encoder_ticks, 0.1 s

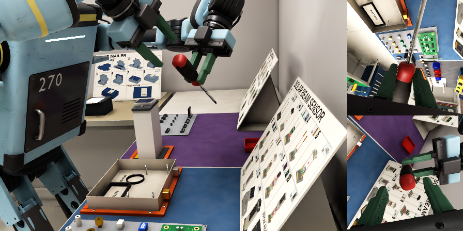R joints 109 52 -67 113 -78 65 -94, 492 -123 372, 29 65 -70, 29 64 71, 58. L joints 104 12 -68 66 110 -86 -54, 531 -43 295, -26 -58 -77, 94 -34 -5, 26. Torso joints 461. Base. Camera 776 -779 428, -37 89 -28, 93 36 -9
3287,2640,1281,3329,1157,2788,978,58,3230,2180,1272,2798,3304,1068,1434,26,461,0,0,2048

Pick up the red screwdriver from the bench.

3288,2640,1282,3330,1157,2789,978,58,3230,2180,1269,2790,3326,1075,1367,0,460,0,0,2048
